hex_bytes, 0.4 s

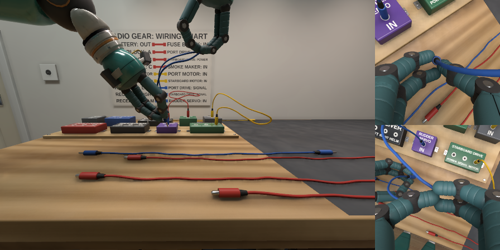R 27 -99 322, -20 93 32, 92 6 38, 0, tips 0 -7 130, 12 3 131, -12 3 131. L -64 40 304, 54 79 28, 72 -26 -64, 0, tips 0 8 145, 12 -12 147, -12 -3 144. Base. Head 0 13. Camera 125, 0 22 98, 100 0 0

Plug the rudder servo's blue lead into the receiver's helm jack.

71B7A67F17E378A769FFF80080080080080080080080080093470B53A8F3774797FFF800800800800800800800800800800800800800800
